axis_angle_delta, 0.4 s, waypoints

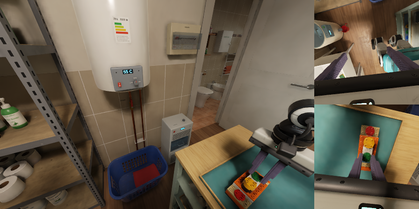R 230 -439 103, 0 0 -100, 99 13 0, 24. L 232 293 324, 0 0 -100, 0 -100 0, 128. Base. Head -20 29. Camera 156 -31 500, 83 -29 -48, -34 -94 0

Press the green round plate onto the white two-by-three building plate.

right position: 0.0 0.0 0.0; rotation: 0.40 0.92 0.06 0.2; gripper: 6.0
left position: 0.0 0.0 0.0
base: 0.0 0.0 0.0
head: 0.1 0.0
